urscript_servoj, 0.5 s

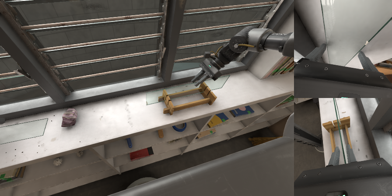R joints 106 59 -127 81 -49 47 -149, 529 -412 139, -1 63 -78, 100 0 0, 22. L joints 87 43 -135 42 -57 1 -172, 566 709 19, 2 50 -87, -100 3 -1, 103. Torso joints 923. Base. Camera 124 -21 614, 61 -17 -78, -27 -96 0
servoj([1.8546, 1.0300, -2.2241, 1.4107, -0.8511, 0.8252, -2.5932]) # right
rq_move(204) # right
servoj([1.5159, 0.7526, -2.3560, 0.7381, -0.9877, 0.0246, -3.0043]) # left
rq_move(17) # left
set_torso([0.923])
set_base([0.000, 0.000, 0.0000])

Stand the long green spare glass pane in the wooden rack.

servoj([1.9334, 1.0352, -2.2269, 1.4243, -0.9218, 0.8532, -2.5907]) # right
servoj([1.5898, 0.7829, -2.3574, 0.8137, -1.0338, -0.0066, -3.0029]) # left
rq_move(40) # left
set_base([0.000, 0.000, -0.0003])
